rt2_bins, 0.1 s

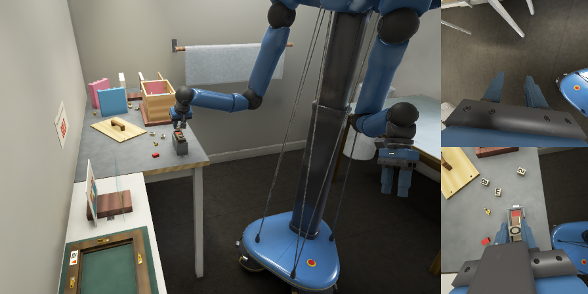R 396 -521 135, -25 -49 -83, -89 46 0, 27. L 381 392 210, 43 25 -87, -46 -77 -45, 44. Base. Camera 1226 433 717, -67 -56 -49, -65 76 2

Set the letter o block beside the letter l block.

0 127 126 122 127 127 124 255 128 128 128 128 128 128 136 128 128 128
